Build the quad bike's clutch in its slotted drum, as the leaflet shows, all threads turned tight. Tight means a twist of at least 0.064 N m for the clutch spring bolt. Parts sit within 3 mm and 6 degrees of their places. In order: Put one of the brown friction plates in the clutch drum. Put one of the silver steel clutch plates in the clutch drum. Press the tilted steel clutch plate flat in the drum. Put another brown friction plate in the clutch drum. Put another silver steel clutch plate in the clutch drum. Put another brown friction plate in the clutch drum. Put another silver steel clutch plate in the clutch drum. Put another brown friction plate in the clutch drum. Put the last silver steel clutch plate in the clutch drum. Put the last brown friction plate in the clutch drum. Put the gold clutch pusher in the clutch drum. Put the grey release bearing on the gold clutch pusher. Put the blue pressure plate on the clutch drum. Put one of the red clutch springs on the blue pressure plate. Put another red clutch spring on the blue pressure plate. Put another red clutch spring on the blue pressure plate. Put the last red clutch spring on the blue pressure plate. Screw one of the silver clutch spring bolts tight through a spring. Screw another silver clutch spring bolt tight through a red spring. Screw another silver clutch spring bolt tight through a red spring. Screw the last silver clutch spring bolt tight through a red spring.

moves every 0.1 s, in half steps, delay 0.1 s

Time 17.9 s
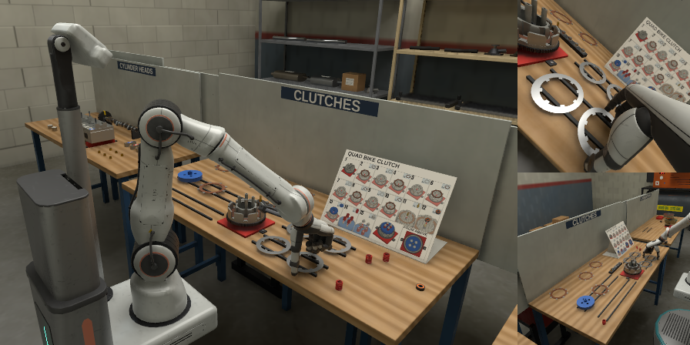C521 R544680534501600501556499583078t521498676i521633678m509562604r486557593l470556584e445559489

R500504500i500494501m500500495r500500496l501501496
Rt500509501m500500495r500500496
Rr500501496l500501497
Ri500494501m500500496r500501496l500501497
R499502501
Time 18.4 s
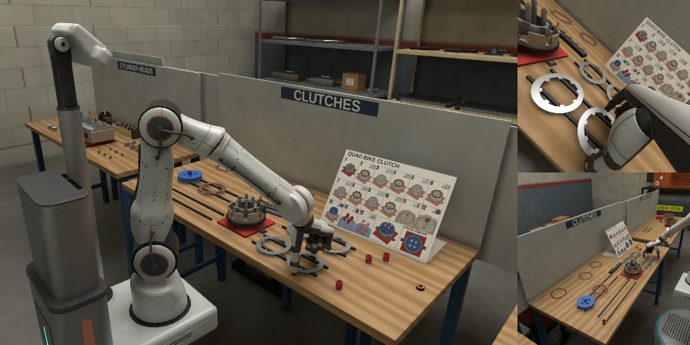C521 R544680534500600501556499583077t521499676i521633678m509561596r486557586l470557578e445559489

R491486511m500501497r500501497l500501497
R481466524500502500500
R464448546500506500500m500502498r500502498
R449440567500510500500
R439438580500512500500
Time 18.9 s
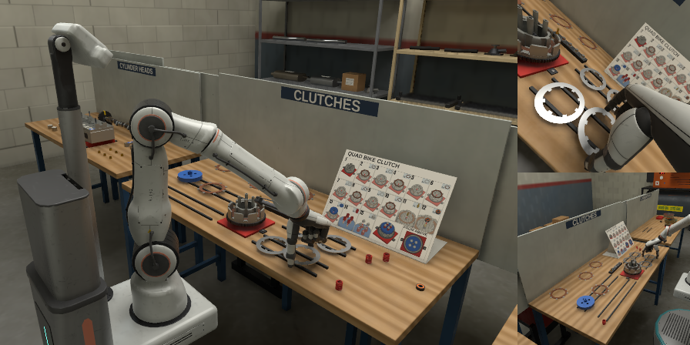C521 R542676538500600501557499582077t521500677i521633678m509562592r486559582l469559574e438558488

R437438584500512500500
R440440582500510500500
R441440580503510500500
R441446577501512501500
R441452580501512501500
